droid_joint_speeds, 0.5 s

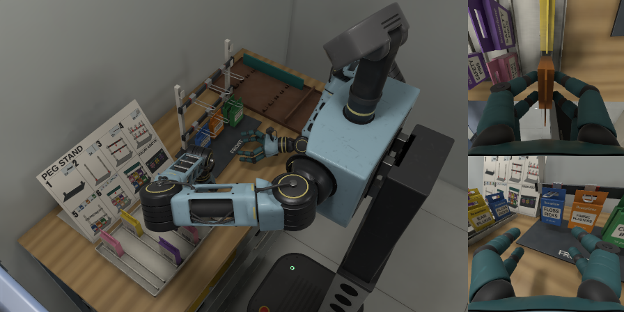R joints 47 47 -119 94 107 57 51, 447 -151 876, 87 44 -23, 45 -89 0, 76, tips 18 -46 131, 19 46 131, -19 46 131, -19 -45 131. L joints 83 36 -118 103 -105 61 -18, 411 138 907, 0 0 -100, -1 -100 0, 17, tips 19 16 131, 19 -17 131, -19 -17 131, -19 16 131. Torso joints 836. Base. Camera -84 669 2015, 36 -52 -77, -82 -58 0

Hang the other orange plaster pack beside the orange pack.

[0.15, -0.26, -0.09, 0.05, -0.26, -0.31, 0.01, 0.32, 0.000, 0.000, 0.000, 0.000, 0.000, 0.000, 0.000, 0.000, 0.000, 0.000, 0.000, 0.000, 0.04, -0.40, 0.16, -0.23, 0.23, 0.07, -0.79, 0.98, 0.000, 0.000, 0.000, 0.000, 0.000, 0.000, 0.000, 0.000, 0.000, 0.000, 0.000, 0.000, 0.000, 0.000, 0.000, 0.000]
